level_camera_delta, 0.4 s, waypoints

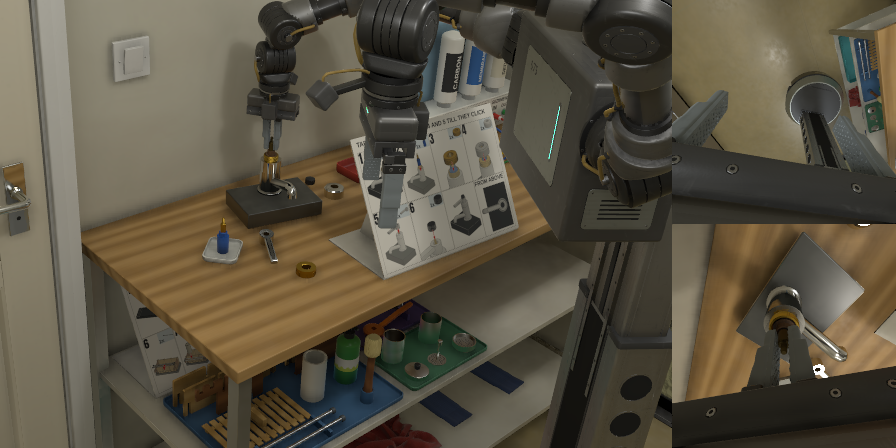R -79 909 1941, 0 100 0, 98 0 -19, 11. L 91 519 989, 0 100 0, -12 0 99, 110. Base. Camera 1890, 4 50 87, 100 -8 0

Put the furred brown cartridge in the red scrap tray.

R505439503500501500490 B500500500
